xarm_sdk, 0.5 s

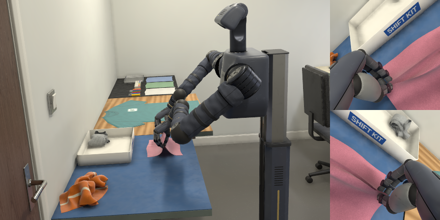R 399 -385 56, 0 1 -100, 100 -2 0, 0, tips 16 37 123, 22 52 125, 4 53 125, -13 48 122, -28 50 109. L 403 -166 57, 1 0 -100, -100 2 -1, 0, tips 16 -38 124, 20 -53 126, 4 -52 124, -12 -47 122, -27 -49 109. Base. Camera 372 1731 748, 0 -97 -26, -100 1 -6
right.set_servo_cartesian([399.5, -384.7, 56.2, 180.0, -0.3, 89.1])
right.set_gripper_position(2)
right.move_thumb(15.9, 37.2, 123.2)
right.move_index(21.6, 51.7, 124.8)
right.move_middle(4.2, 53.1, 124.7)
right.move_ring(-12.7, 48.3, 121.7)
right.move_little(-27.7, 49.7, 109.3)
left.set_servo_cartesian([402.6, -166.2, 57.1, -179.7, -0.1, -90.9])
left.set_gripper_position(0)
left.move_thumb(15.6, -38.4, 123.5)
left.move_index(20.4, -52.8, 125.5)
left.move_middle(3.6, -51.7, 124.4)
left.move_ring(-12.5, -47.1, 121.6)
left.move_little(-27.5, -48.9, 109.4)
base.move(0.0, 0.0, 0.0)

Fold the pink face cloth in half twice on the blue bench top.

right.set_servo_cartesian([457.7, -333.6, 127.1, 179.6, 0.0, 89.1])
right.set_gripper_position(0)
right.move_thumb(16.5, 50.8, 118.1)
right.move_index(20.6, 43.8, 121.7)
right.move_middle(4.8, 50.3, 122.6)
right.move_ring(-12.7, 47.3, 121.7)
right.move_little(-27.6, 50.2, 109.4)
left.set_servo_cartesian([459.5, -114.4, 126.7, -179.7, 0.0, -90.9])
left.set_gripper_position(1)
left.move_thumb(16.9, -52.5, 118.4)
left.move_index(20.3, -42.9, 121.5)
left.move_middle(4.0, -47.2, 122.5)
left.move_ring(-12.5, -46.7, 121.5)
left.move_little(-27.1, -48.6, 109.3)
base.move(-0.1, 0.0, 0.0)
